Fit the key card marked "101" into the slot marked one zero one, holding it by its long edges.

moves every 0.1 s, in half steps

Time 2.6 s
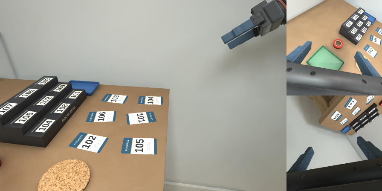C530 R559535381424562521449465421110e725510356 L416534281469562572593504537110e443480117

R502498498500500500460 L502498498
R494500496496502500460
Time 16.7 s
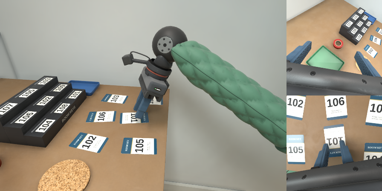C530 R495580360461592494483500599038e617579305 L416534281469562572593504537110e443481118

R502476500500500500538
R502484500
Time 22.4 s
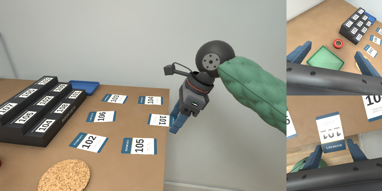C530 R521588357462592505514500599061e638583287 L416534281469562572593504537110e443481118

R502498500500500500497
R502498500500500500497
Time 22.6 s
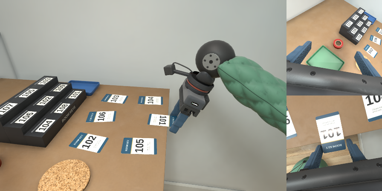C530 R521588357462592505514500599058e638583287 L416534281469562572593504537110e443481118

R502498500500500500497
R502498500500500502497
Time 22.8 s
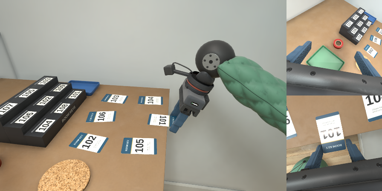C530 R521588357462592505514500599055e638583287 L416534281469562572593504537110e443481118

R502498500500500502497
R502498500500500500497
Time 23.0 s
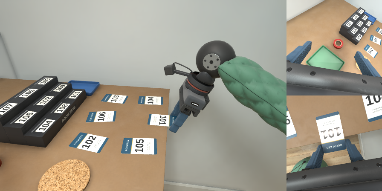C530 R521588357461592505514500599054e638583286 L416534281469562572593504537110e443481118

R502498500500500500497
hold
R502498500500500500497
R502498500500500500497
R502498500500500500497
R502498500500500500497
R502498500500500500497
R502496500500500500497
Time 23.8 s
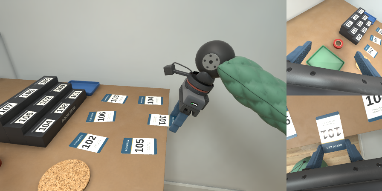C530 R521588357462592505514500599053e638583287 L416534281469562572593504537110e443481118

R498484500500502500497
R494468502500504500497e470500504
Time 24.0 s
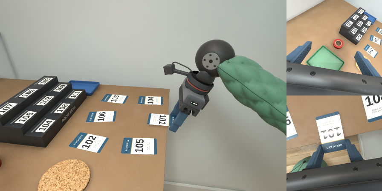C530 R521586357462592505514500599053e637583287 L416534281469562572593504537110e443481118

R490462503496512502497
R488464503490522501497
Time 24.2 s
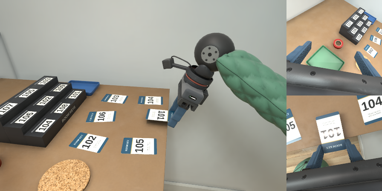C530 R520583357462592506518501598053e633583286 L416534281469562572593504537110e443481118

R486466503488528501497
R486468505488530503497
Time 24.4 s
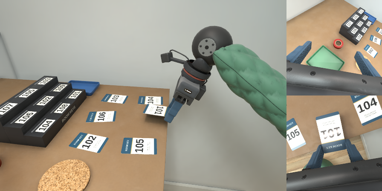C530 R518579357462592506529506596053e628583284 L416534281469562572593504537110e443481118

R484468505488530503497
R482470505488528501497
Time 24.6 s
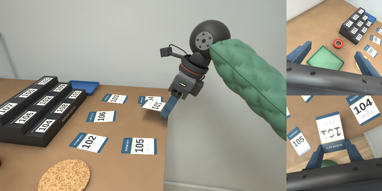C530 R516576358461592505539511591053e622583282 L416534281469562572593504537110e443481118

R482470507488528501497
R482472507488528501500
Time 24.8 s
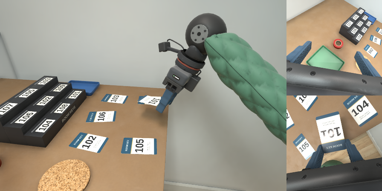C530 R513573359462592505549515586053e615582280 L416534281469562572593504537110e443481118

R482476505490526501497
R484480505494522502500
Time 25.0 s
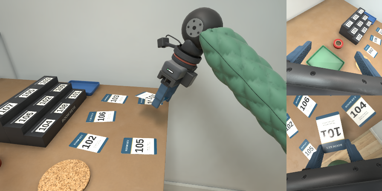C530 R511570359462592505557519580053e609581279 L416534281469562572593504537110e443481118

R492488503496512502500 L504496500
hold
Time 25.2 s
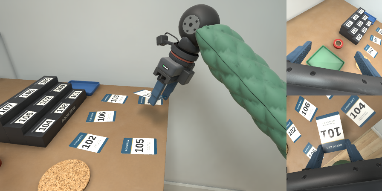C530 R510569360462592506561521577053e607580278 L416534281469562572593504537110e443481118

hold
hold
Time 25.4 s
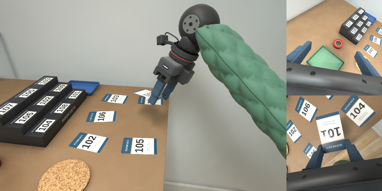C530 R510569360462592505561521576053e607580278 L416534281469562572593504537110e443481118

R498492500496510502500e491498509
R492486501492522501500e489496517
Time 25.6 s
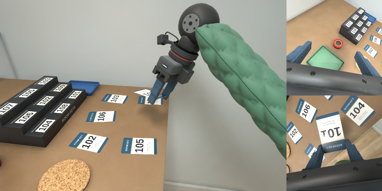C530 R509568360461592506565523573053e606580278 L416534281469562572593504537110e443481118

R484480503488528503500e481494517
R480480505486532507500e479494519
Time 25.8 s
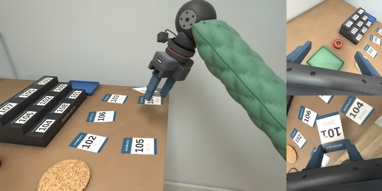C530 R507566360461592505572527564053e605580280 L416534281469562572593504537110e443481118

R478478507485534509500e479494517
R475476508485534509497e479494519
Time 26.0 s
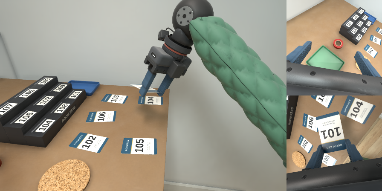C530 R505565361459591506578531555053e603579281 L416534281469562572593504537110e443481118

R471478508485532511497e477492515
R469480510485532513500e481494517
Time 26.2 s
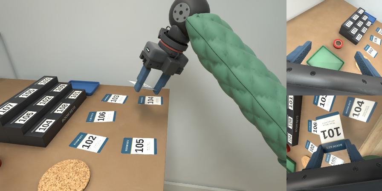C530 R500562362456589506583539539053e601579283 L416534281469562572593504537110e443481118

R467478510485532513500e479492515
R467478512485532513500e485494521
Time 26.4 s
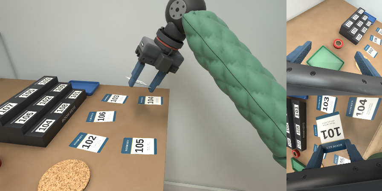C530 R496560363452588506585545527053e600578284 L416534281469562572593504537110e443481118

R465480512485532515500e494496532
R465480512485530517500e487496521
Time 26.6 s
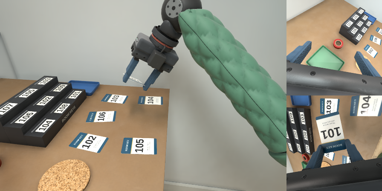C530 R492558364449585507585550514053e599578287 L416534281469562572593504537110e443481118

R463480514483530517500e483494519
R461480513481530519500e479492513
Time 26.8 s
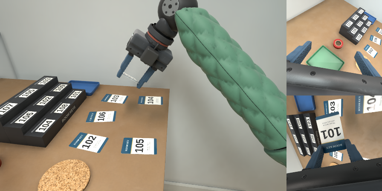C530 R488556366444583508583556500053e598577289 L416534281469562572593504537110e443481118

R461482513483528519500e485492517
R461480513483526519500e481492513
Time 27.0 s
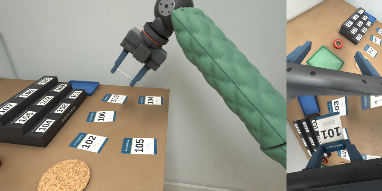C530 R483555367439579508578561488053e596577290 L416534281469562572593504537110e443481117

R459482513481528519500e483492517
R461484513479526519500e478492507
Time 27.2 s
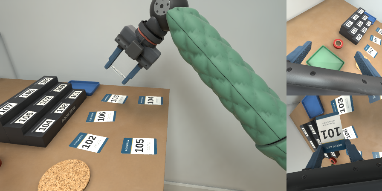C530 R478553369435576509572565475053e595576291 L416534281469562572593504537110e443481117

R461484513479524519500e470490498
R459484513479524519500e478490505
